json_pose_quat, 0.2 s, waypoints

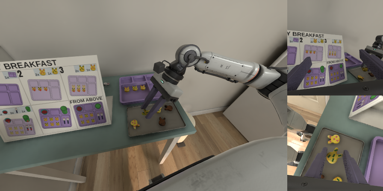R 374 -124 919, -3 51 -86, 100 5 0, 42. L 323 298 1104, 71 -70 -6, -64 -68 34, 128. Base. Head -20 45. Camera 146 -28 1263, 67 -24 -71, -34 -94 0
{"right": {"position": [0.374, -0.124, 0.919], "rotation": [0.195, -0.666, -0.696, -0.183], "gripper": 0.042}, "left": {"position": [0.323, 0.298, 1.104], "rotation": [0.366, 0.712, -0.154, 0.579], "gripper": 0.128}, "base": [0.000, 0.000, 0.000], "head": [-0.350, 0.784]}

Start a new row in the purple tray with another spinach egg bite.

{"right": {"position": [0.420, -0.139, 0.922], "rotation": [0.168, -0.758, -0.593, -0.212], "gripper": 0.041}, "left": {"position": [0.324, 0.298, 1.104], "rotation": [0.370, 0.710, -0.159, 0.577]}, "head": [-0.347, 0.784]}
